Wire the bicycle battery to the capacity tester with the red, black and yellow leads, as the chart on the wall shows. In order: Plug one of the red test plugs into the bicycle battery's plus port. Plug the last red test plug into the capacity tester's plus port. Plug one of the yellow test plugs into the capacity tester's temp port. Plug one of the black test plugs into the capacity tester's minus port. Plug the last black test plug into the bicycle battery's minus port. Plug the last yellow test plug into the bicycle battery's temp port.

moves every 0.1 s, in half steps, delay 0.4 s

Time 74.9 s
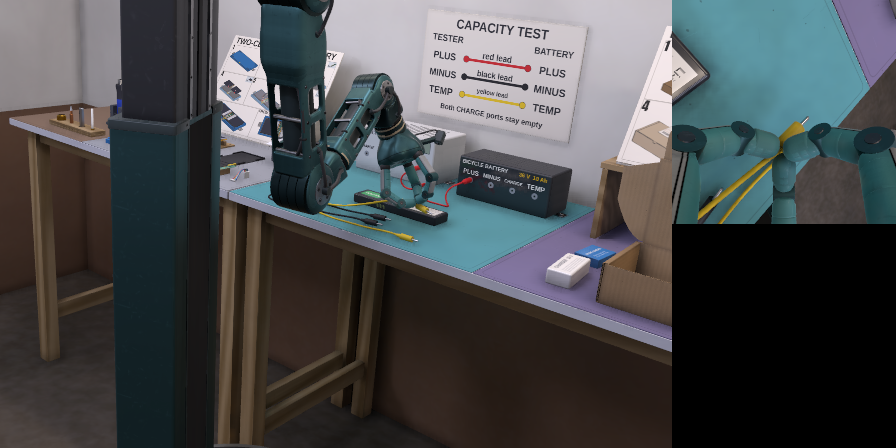C519 R549610616539584463474471408005t500487636i507504634m490506635e495594577

R459496613494440502500t500506496i495497497m507496495
R461498611498438500500t500507496i495497497m508495495
R461502611502436498500
R461506613504436498500t500507496
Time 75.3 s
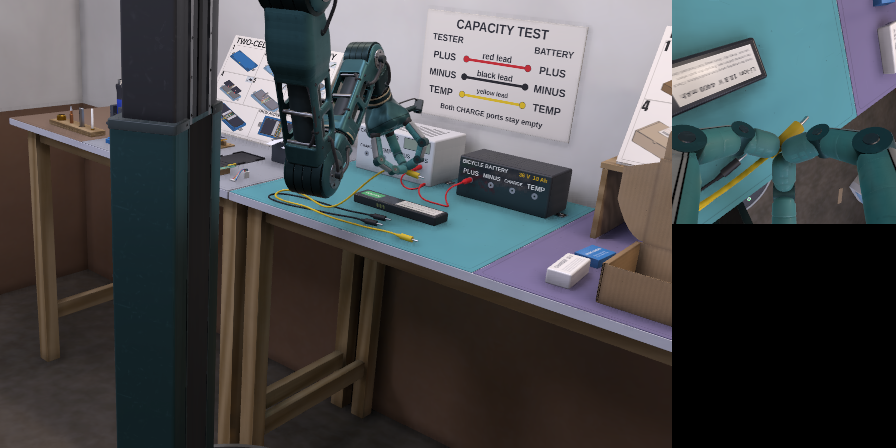C519 R542600636549583472507465407004t500487636i506504633m491505635e497590591

R461508613506436498500m509495494
R465510612510438497500
R467514612512440495500
R473518612514444495500
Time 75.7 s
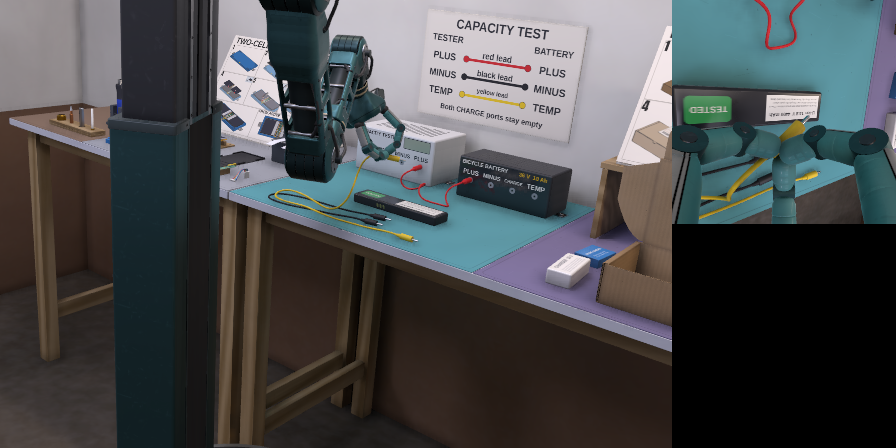C519 R535600657557582491542462417002t500488636i505503633m491505636e496587598

R481528611516448495500
R493538607516454495500
R511550585514464495500
R526554564512474497500
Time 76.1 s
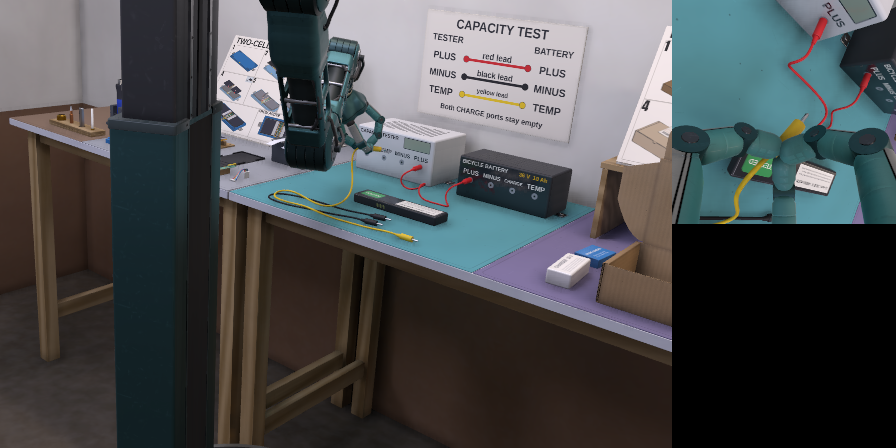C519 R526602685556579525576464446002t500489636i505503633m491505636e495583606

R531550544510484499500
R526540528506490500500
R517524513
hold
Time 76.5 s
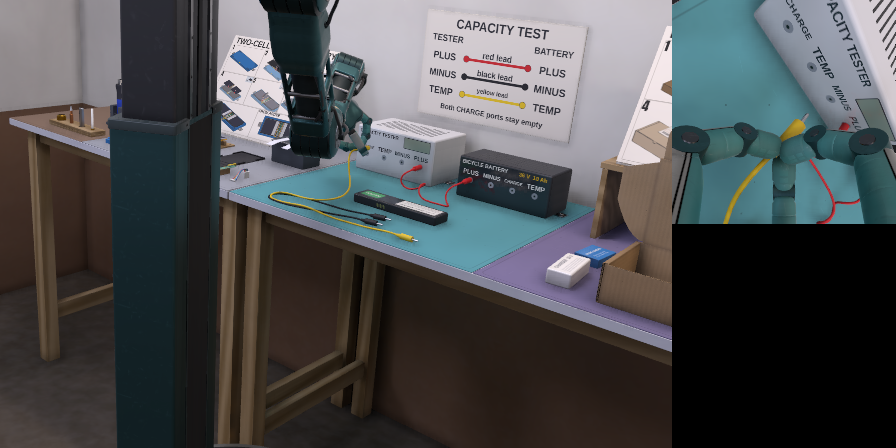C519 R525611707548574548588464468002t500489636i505503633m491505636e499579612

Ri496498498m508495495
R502500498t500505497i497498499m507496496
hold
hold
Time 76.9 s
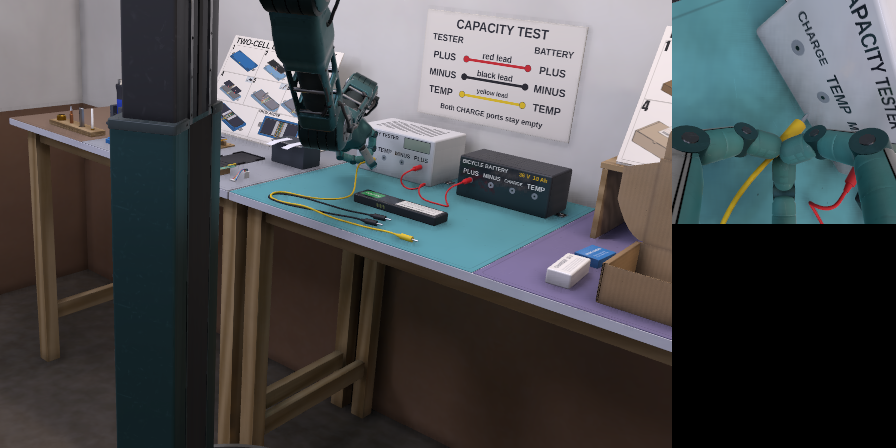C519 R529618712545572553589465472002t500489636i505503633m491505636e501577614

R509498513504504498500
R518494525506508496500
R518494525
R511500515500502500500
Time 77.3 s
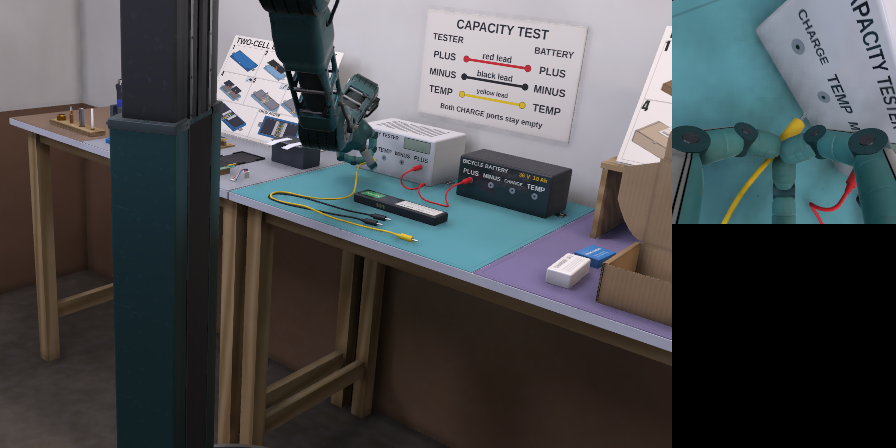C519 R529618712545572553589465472002t500489637i505503634m491505637e501577613

R508502507
R508504503
R506502504
R504502502
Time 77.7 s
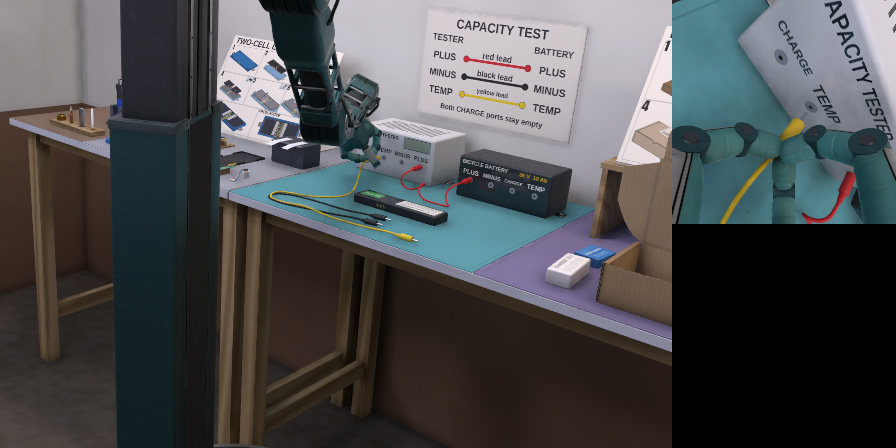C519 R532617716548570553588464468002t500489637i505503634m491505637e502574617

R504502502
R504500504
R504498508
R504498508t500506496i496498497m508496494
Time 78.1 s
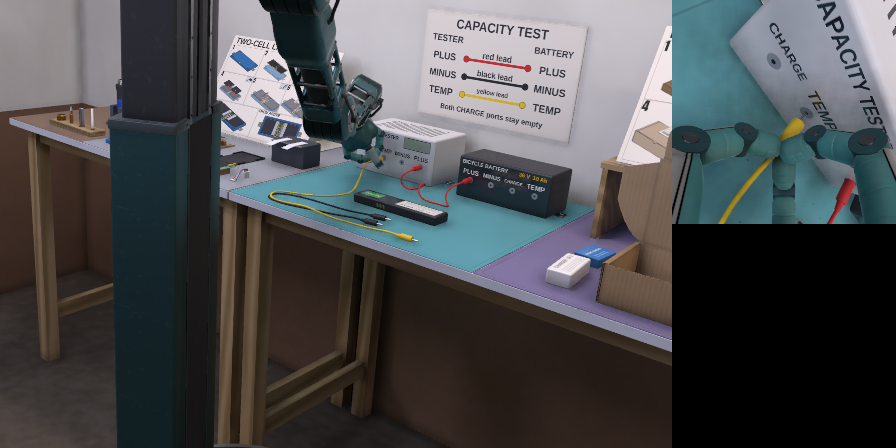C519 R534618717548570553588464468002t500489637i505503634m491505637e503573618

R504498508i495497497m509495494
Rt500507495i495497496m509495493
Ri494497496m510494493
hold
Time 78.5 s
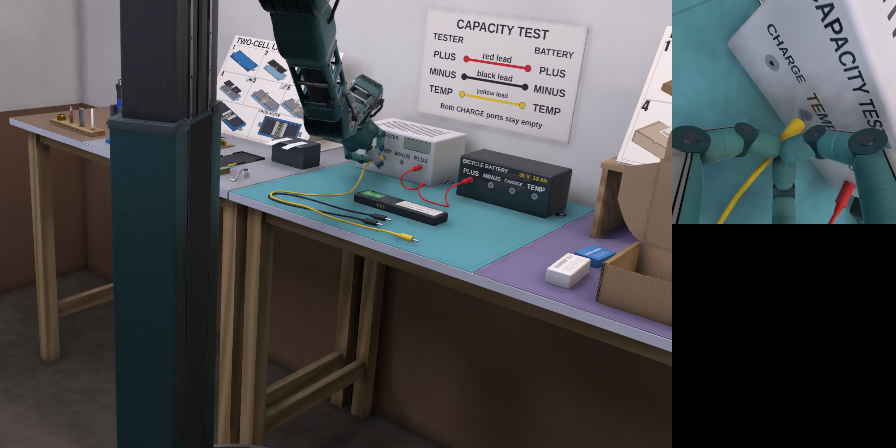C519 R534618718548570553588464468002t500489637i505503634m491505637e503572619

R504498502
R508498507
R513498513
R515498517
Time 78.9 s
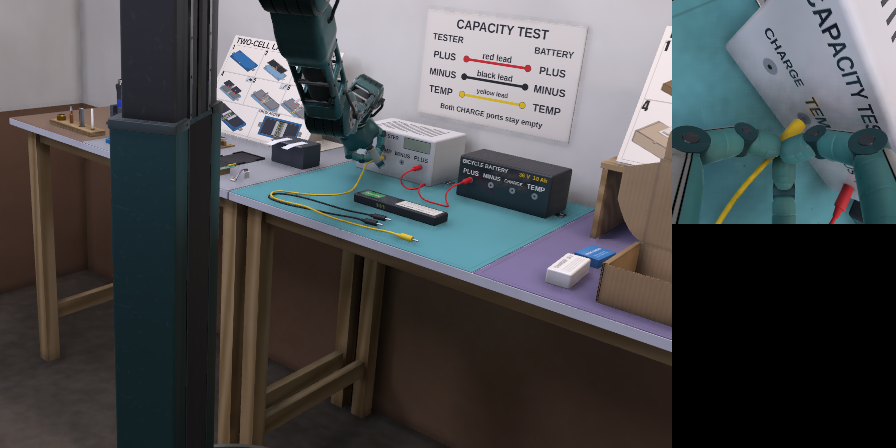C519 R535618719548570553588465468002t500489637i505503634m491505637e503571619

R517496519
R517496517
R513494513
R513490513
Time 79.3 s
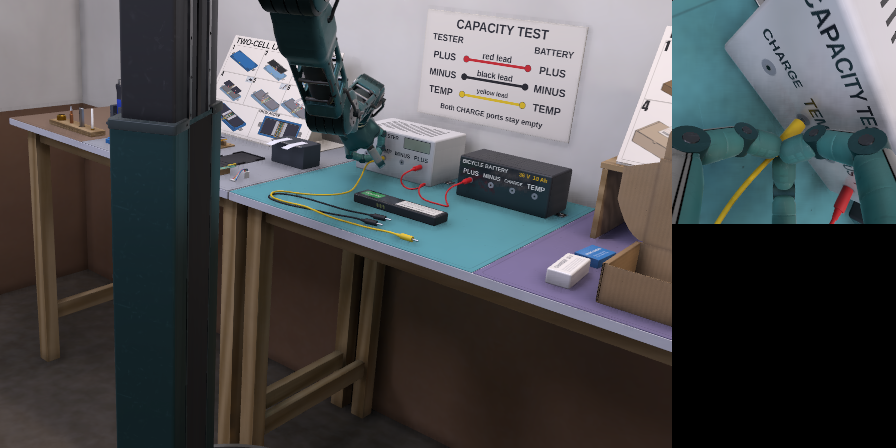C519 R535618719547571553588465468002t500489637i504503634m491505637e504569621

R513490513
R506494506
R502498500
R498502496
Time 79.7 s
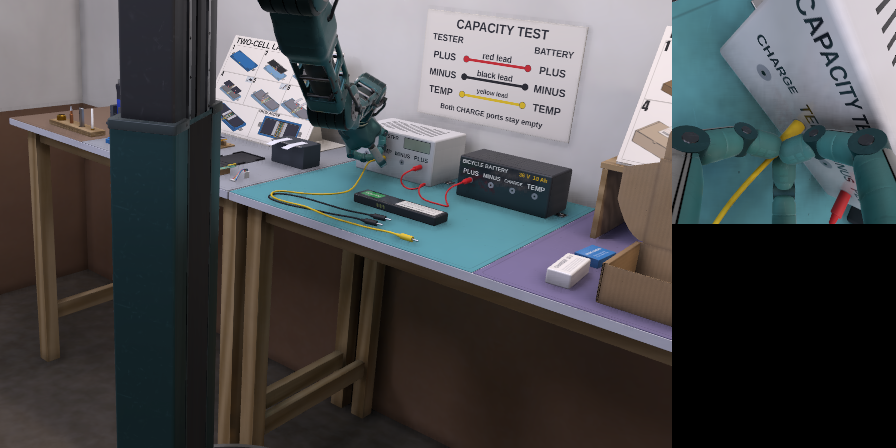C519 R536618720547571552588465468002t500489636i504502634m491505637e505568622

R498502494
R496502494t500507496i496498497m509495493
Rt500506497i497498498m508496495
Rt500506496i496497497m509495494
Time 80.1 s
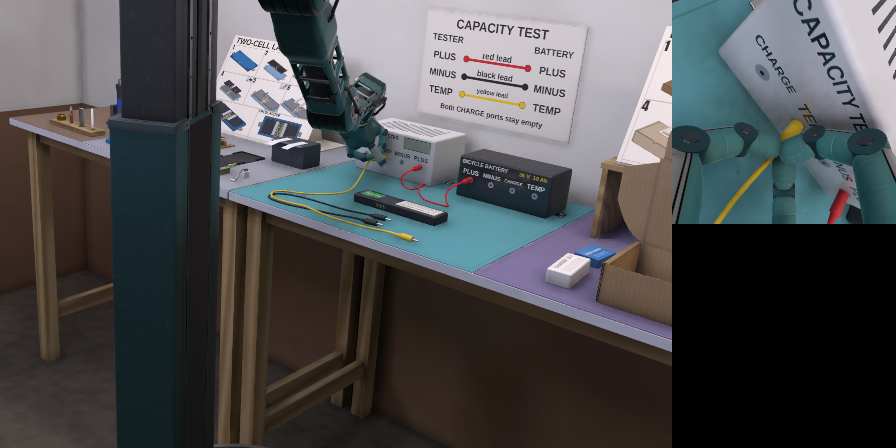C519 R536617720548570553588465468002t500489637i504502634m491505637e504569621

R498502496t500507495i494497496m510494493
Rm510494492
R500502498t500503496i499499497m505497494
R500500500t500496498i507504500m497502497
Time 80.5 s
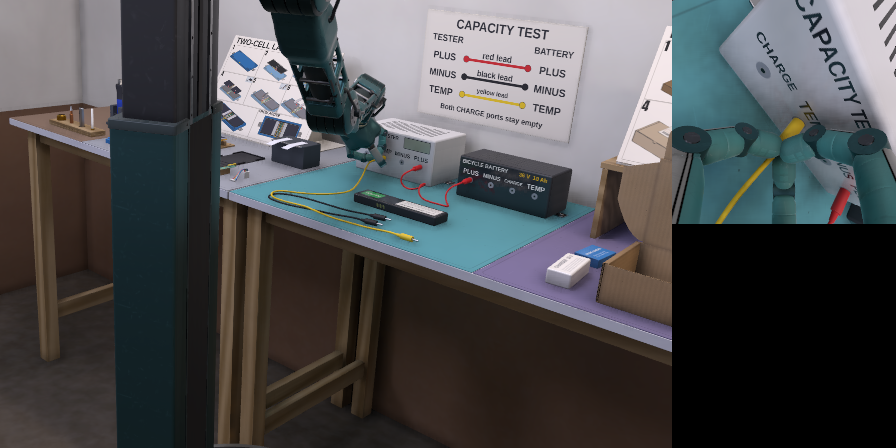C519 R536617720548570553588464468001t500489637i505503635m491505638e504570620

Rt500490500i513508502m491505499
R498498496t500489501m490506500
R496498494t500493501i508505502m493504501
R496494494t500498500
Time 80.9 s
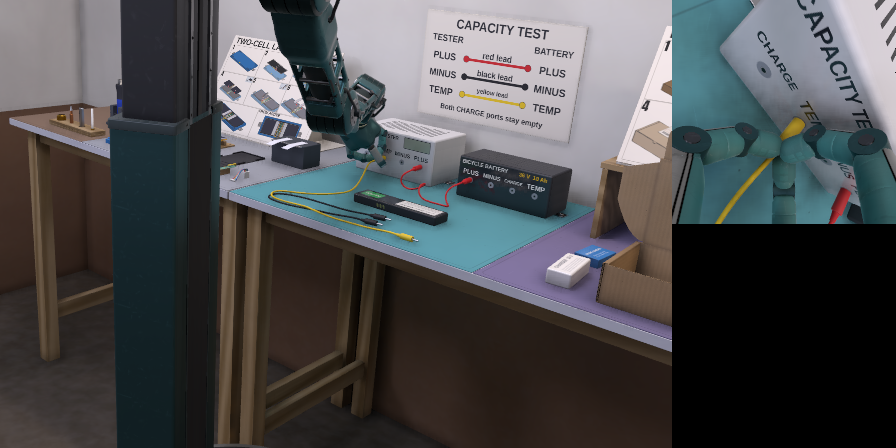C519 R536618720548570553588464468003t500488636i506503634m491505636e504570620

R491482491
R487472483
R478462469500504500500
R473456454496510502500
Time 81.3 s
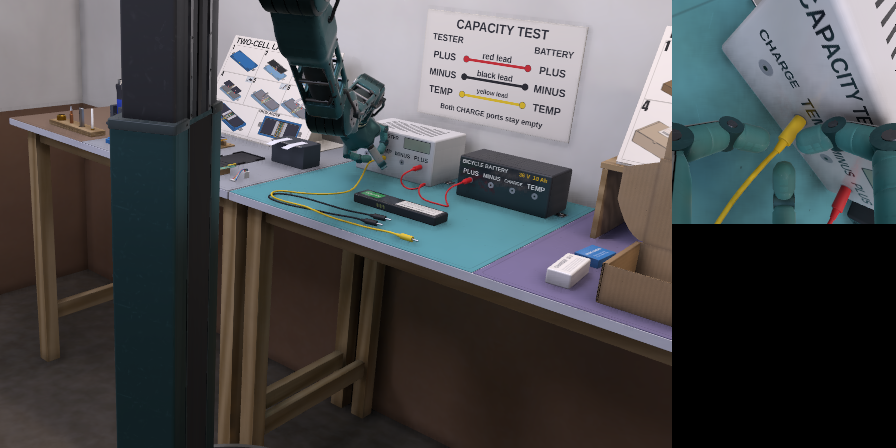C519 R535617719548570553588464468026t500478637i518510636m482511636e503571619

R473462428492524504500
R478472405488538507500
R483482391487552509500
R487488385487562511500
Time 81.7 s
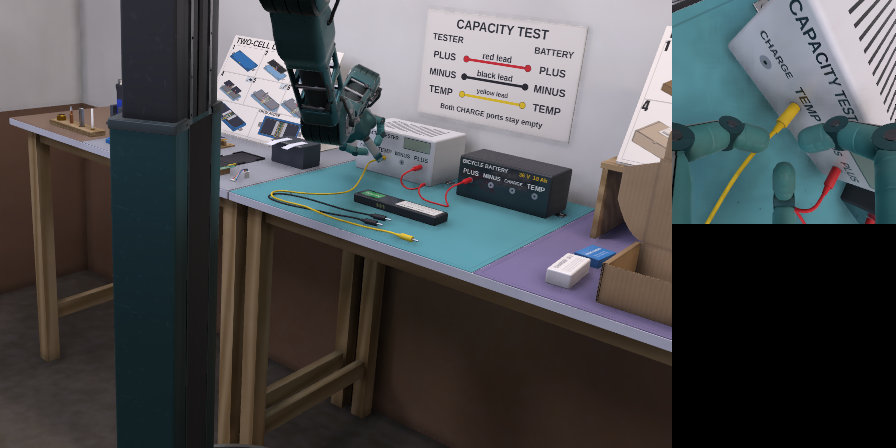C519 R531610712549571551587465466026t500478637i518511637m481511636e501576615

R491494382487570511500
R493498382489576511500
R493500382495578508500
R493504382498578506500
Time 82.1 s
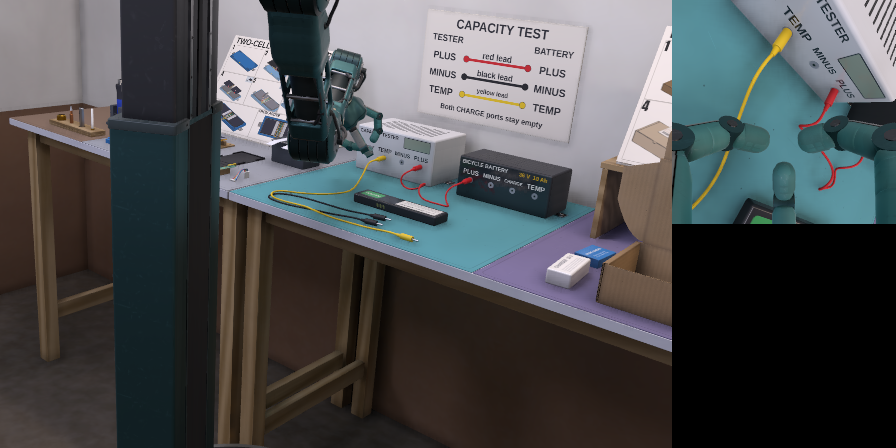C519 R527605693556577531576466445026t500479637i518511637m481511636e496582608

R496508380502576506500
R497512384504570504500
R500526398504558502500
R503542420504546500500
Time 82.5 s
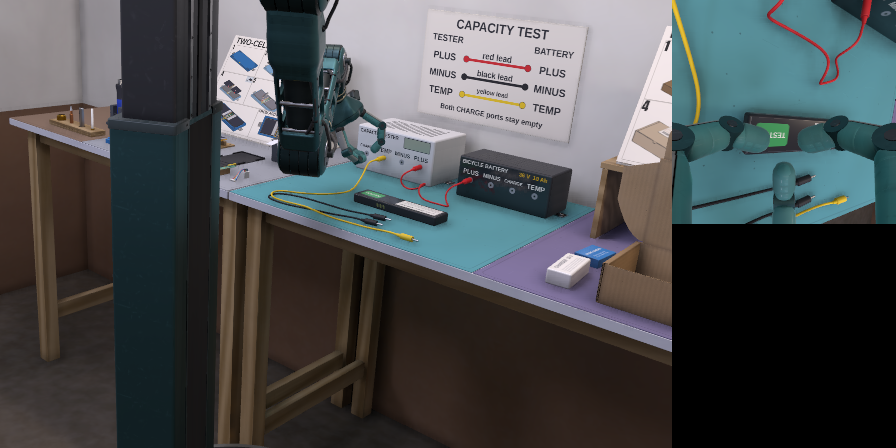C519 R526605664556582491534467412026t500479637i518511637m481511636e491588598

R507550451504532500500
R509548477504522500500
R506530494
R504512500
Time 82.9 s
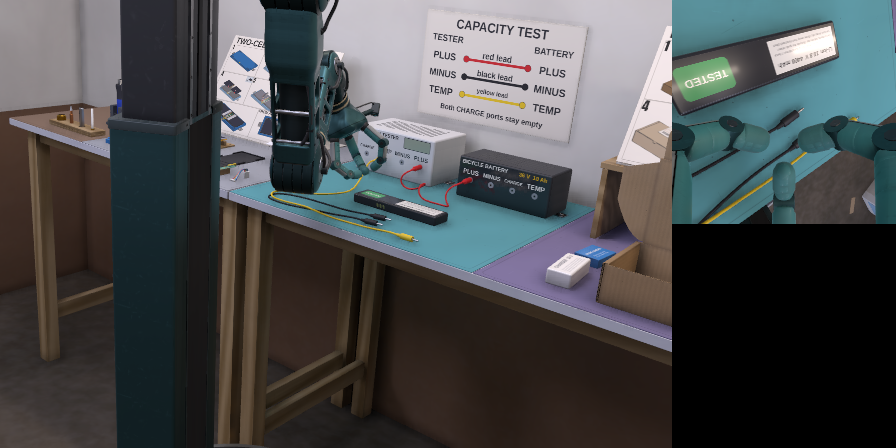C519 R525610641546584473495472404026t500479637i518511637m481511636e489592585

hold
hold
R508512496500504500500t500503500i497499500m502499500
R517526489500508500500t500503499i498499499m502499499
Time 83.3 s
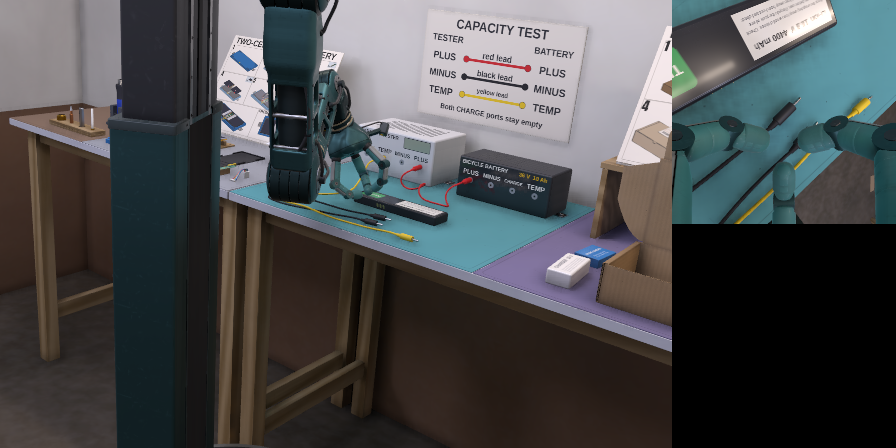C519 R526617639543585470485474405026t500479637i518511637m481511636e489594581

R523532487500510500500t500504498i496497497m504498498
R523532489500510500500t500500499i499500500m500500501
R516526493t500501499i498499499m502499499
R508520496t500500501i501500501m500500501
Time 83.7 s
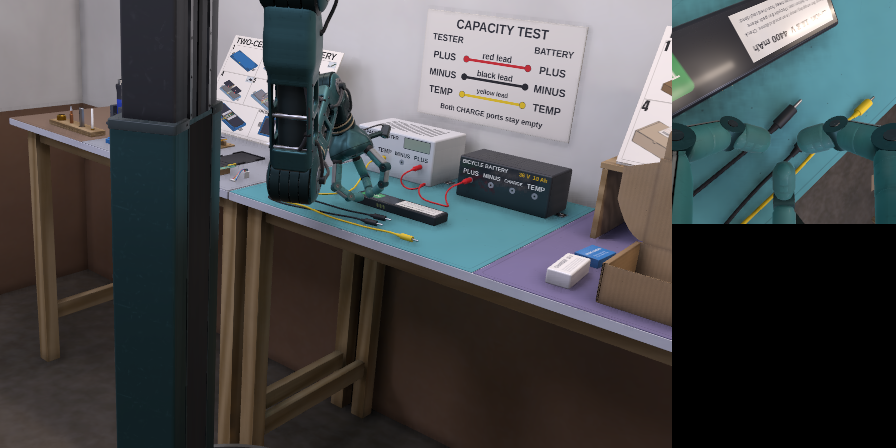C519 R528619638543585469483474405024t500480637i517510637m482510636e489594581

R502514498t500501500i499499499m502499499
R500512498t500500501i500500501m501500501
R500508500t500501500i499499500m501499500
R500508500t500502499i497498499m503499499
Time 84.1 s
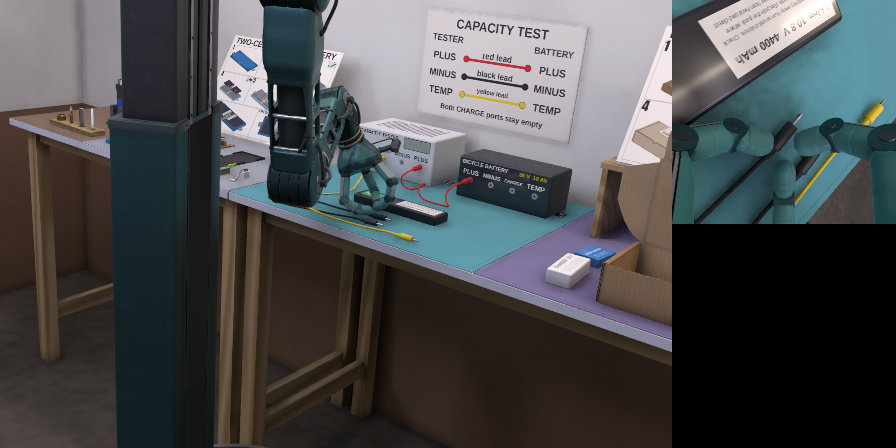C519 R532626636541585466478473406019t500482635i515509635m484509635e490594578

R500508500t500503499i496498498m503498498
R500508500m503498498
Rt500502500i498499499m503498499
R502506500i498499500
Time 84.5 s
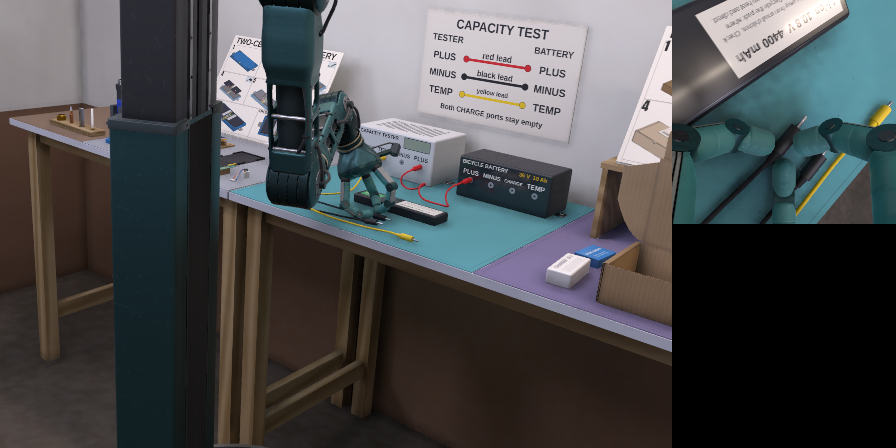C519 R532627636541585467478474406016t500484635i514508635m486508636e489594577

hold
Rt500502500i498499500m502499500
Rt500502499
Rt500502499m502499499
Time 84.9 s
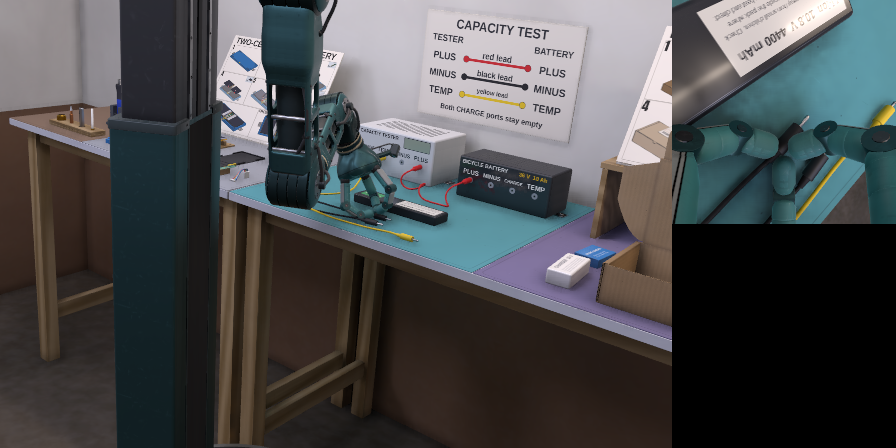C519 R531628636541585468478475406010t500486635i511506634m489507634e489594577

Rt500502499i498499500m503499499
hold
R502500500
R502496500m503498498
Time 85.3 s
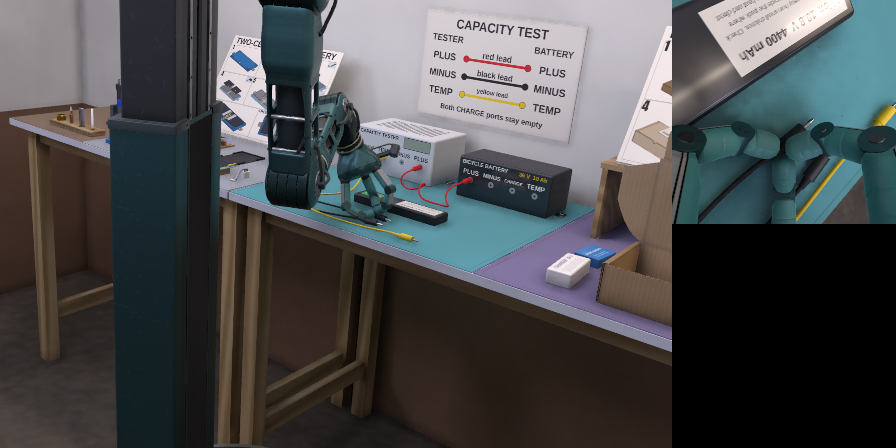C519 R531628636541585468479475406007t500487635i509505634m489506635e489594577

R502492500
R502486500
R500480500i501501501m502499499
R500474500t500502500i500500501
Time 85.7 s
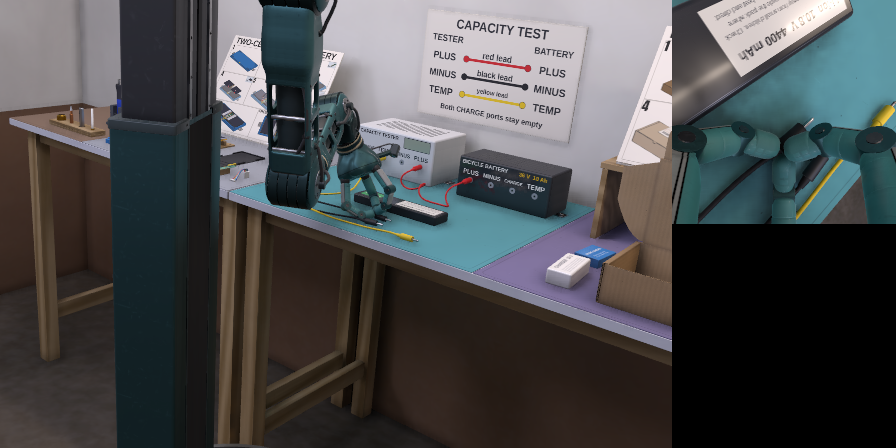C519 R531627636541585467479474406006t500487635i508505634m490506635e489594577

R500472498
R500478500
Rt500502499
hold
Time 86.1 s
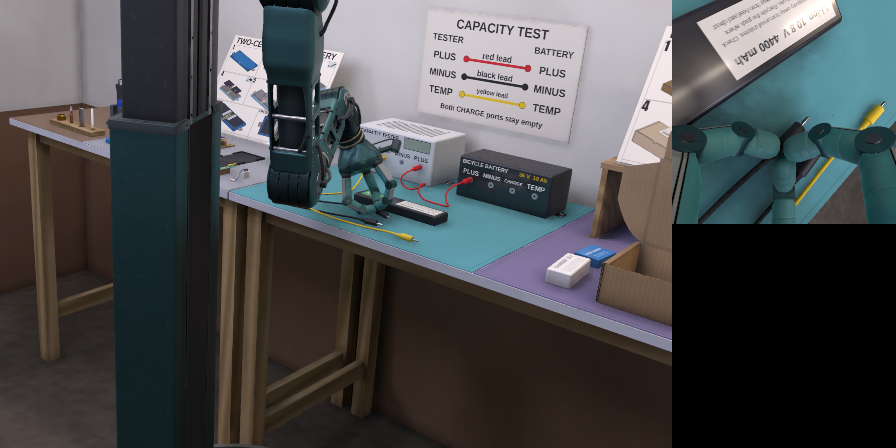C519 R532623636541585467478474406006t500487636i508505635m490506635e490594579

Rm503498499
Rm503498498
R500488500500498500500t500504498i497498498m505497496
R500464500498492500500t500503498i498499499m504498497
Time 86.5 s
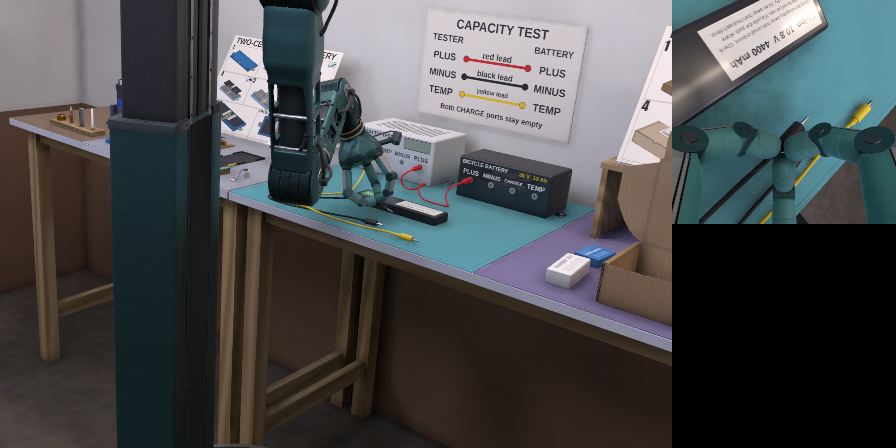C519 R532621636541585467478473406006t500488636i508505635m490506635e490594580

R499446514496480500500t500504498m505497497
R499440540492464501500t500505497i497498498
R497448572490448501500m506497496
R496468598490434501500t500506497i496498498m507496496
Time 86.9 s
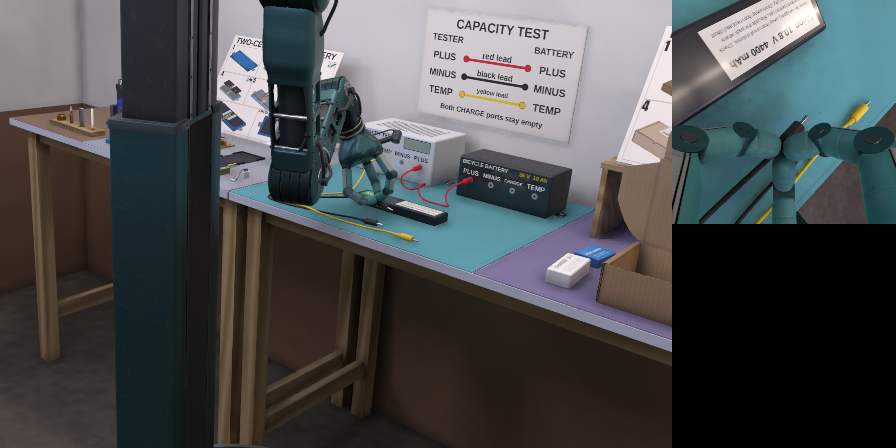C519 R532619636541585467480473406005t500488636i507504635m490506636e490594580

R497488610492426499500t500505497i496498498m507496495
R497498608496422498500t500506496m508495494
R499504606500420496500t500507496i495497497m509495494
R501508606506420494500
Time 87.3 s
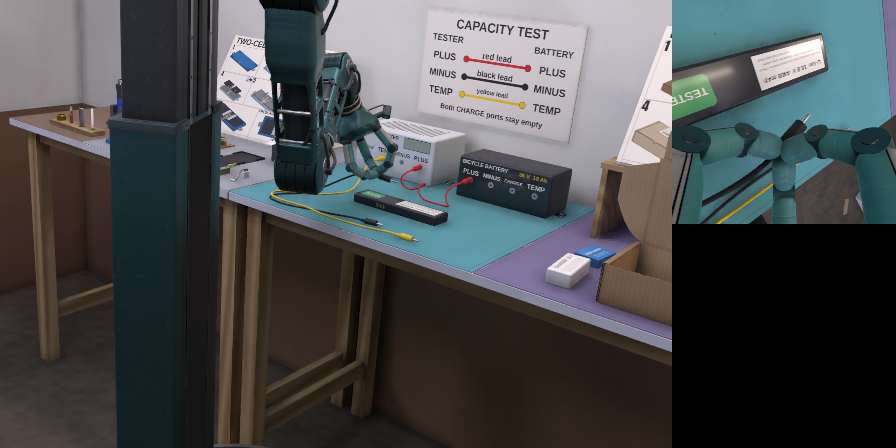C519 R531607647550583476509468406002t500489636i506503633m490506636e492591589

R505514606512422493500m509495493
R513518609516422493500m510494493
R523528603518432493500
R534538588518446493500
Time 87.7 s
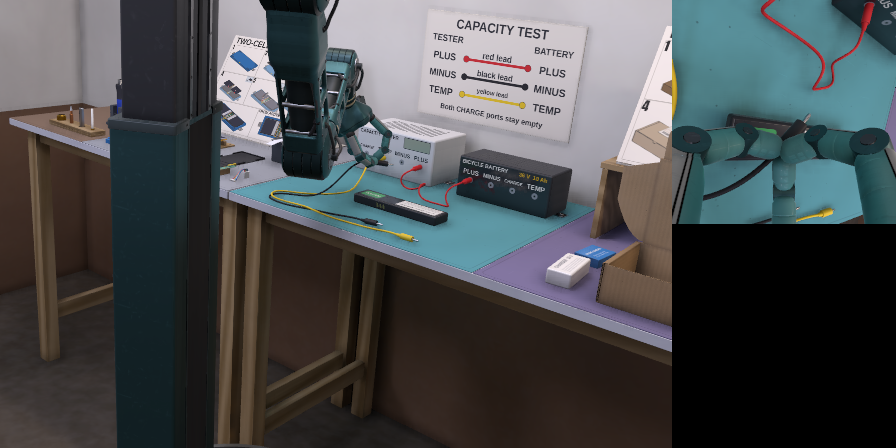C519 R531607671558581505557464426002t500490637i505503634m491505637e494587599

R536540566514462495500
R535534546508478497500
R524524527504490500500
R511512509
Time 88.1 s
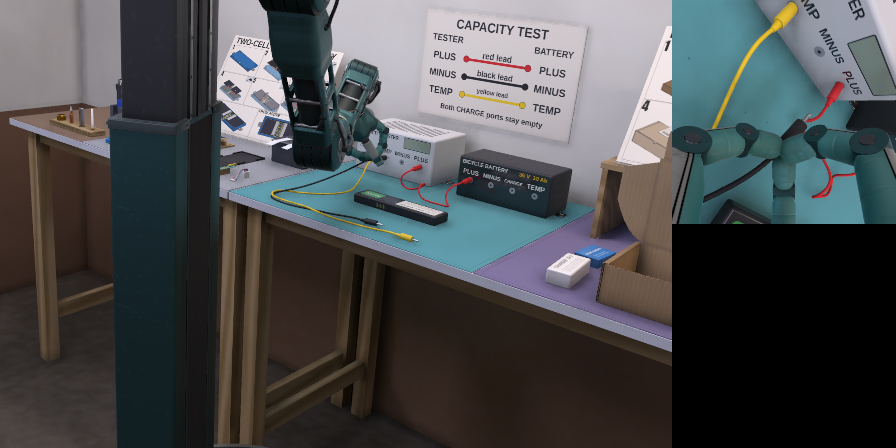C519 R535613697549574545586465464002t500490637i505503634m491505637e501583605

R504504500m508495494
Rt500506496i497498498m507496495
hold
R504498506
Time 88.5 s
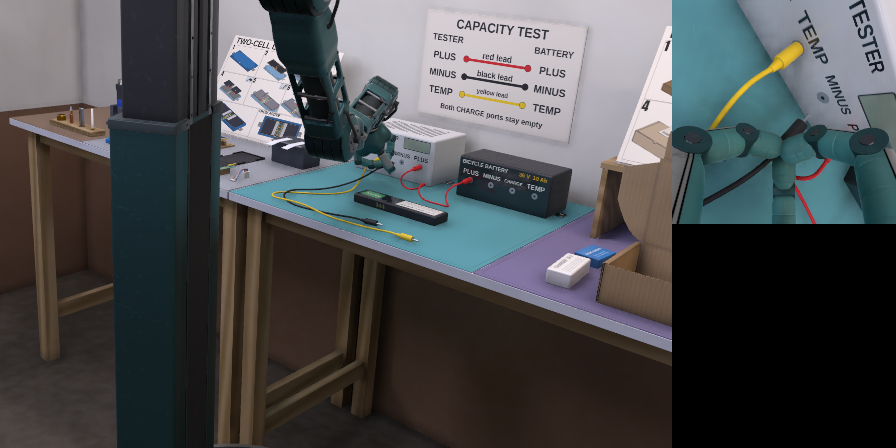C519 R540618704545572553589465472002t500490637i505503634m491505637e505580608

R513496519496502504500
R518494525
R513498519
R509502511
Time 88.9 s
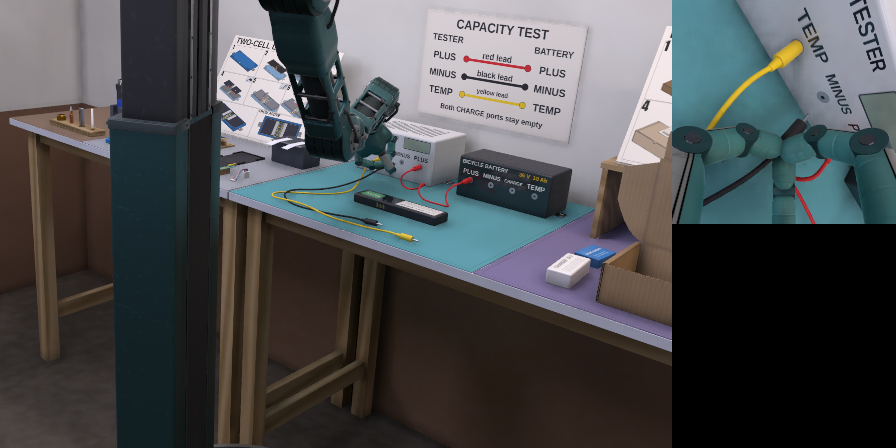C519 R540618704545572553589465472002t500490637i505503634m491505637e505580608

R508502505
R508502501
R506504502
R504502504
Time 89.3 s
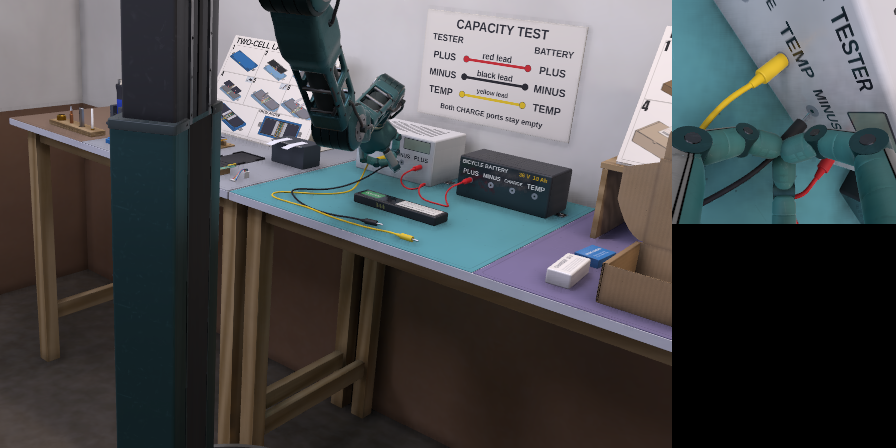C519 R543617708544574551590466472002t500490637i505503634m491505637e507576613

R504500504
R504498506
R506498508
R506498508t500507496i495497497m509495494
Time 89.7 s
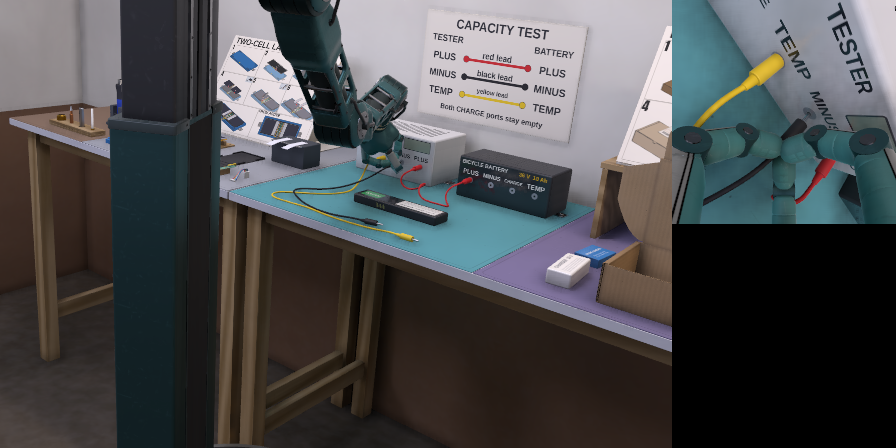C519 R544618709544574551590466472002t500490637i505503634m491505637e509574614

Rt500507495i495497496m509495493
Rt500508495i494497496m510494493
hold
hold
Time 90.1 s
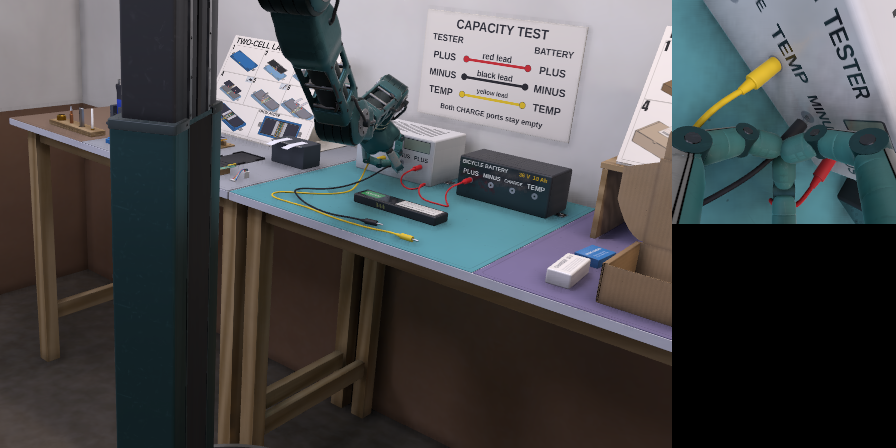C519 R545618710544574551590466472002t500490637i505503634m491505637e509573615

R506500508m510494492
R511500513
R515496517
R517496519
R517496517
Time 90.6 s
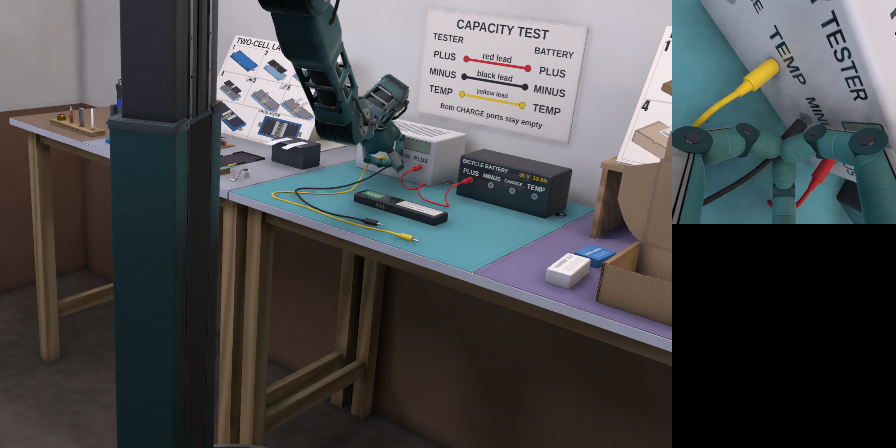C519 R545618710544574551590466472001t500490637i505503634m491505637e509573615

R515494513
R515490515
R513490513
R508494507
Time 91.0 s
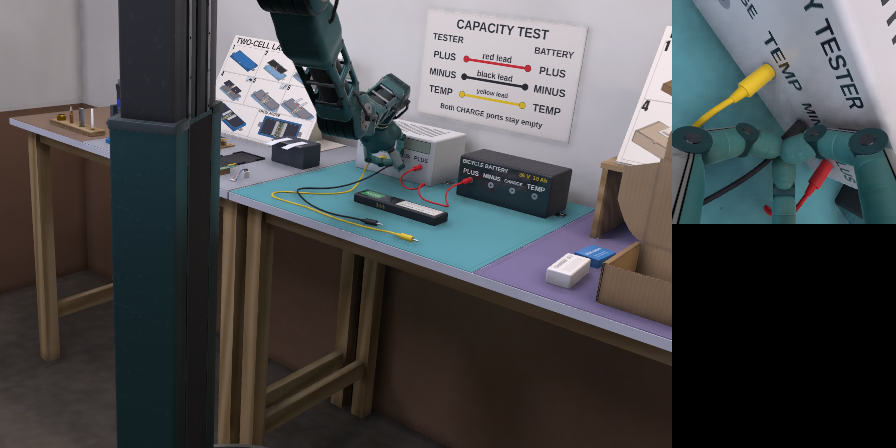C519 R546618711543574551590466472001t500490637i505503634m491505637e510571617

R502498500
R500500496
R498502494
R498502494
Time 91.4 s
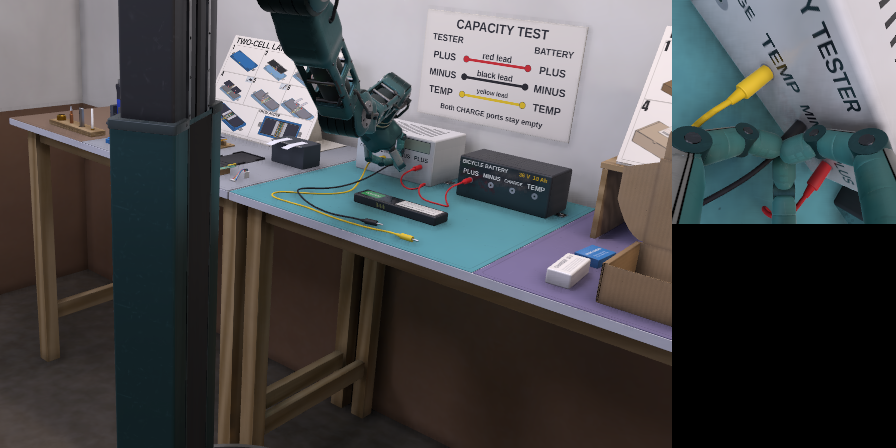C519 R546617712543575551590467472002t500490637i505503634m490506637e510571617

R498502494t500507495i495497497m509495493
Rt500508494i494497495m510494492
hold
hold
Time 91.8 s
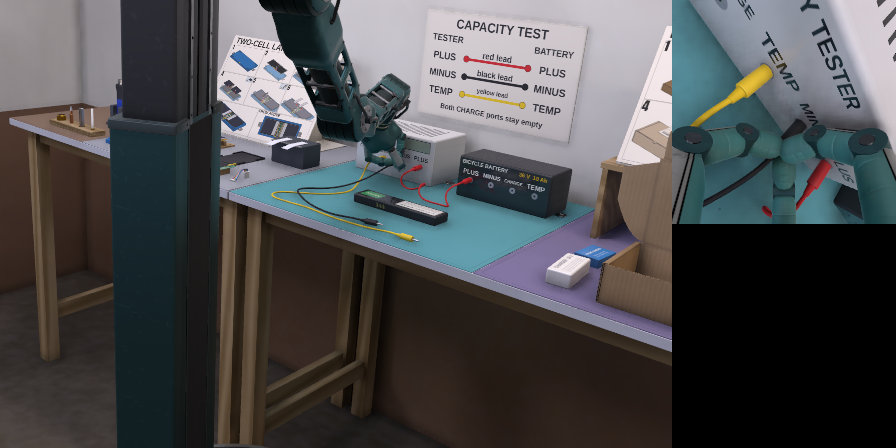C519 R546618711544574552590466472001t500490637i505503634m491505638e510572616

R498502496t500504496i498499498m506497494
R500502498t500495498i507504500m497502497
Rt500489500i513507502m491505499
R498500496t500489501m490506500
R496496496t500493500i508505502m493504501
R494492494i505503501
R491482491t500500499i504502501
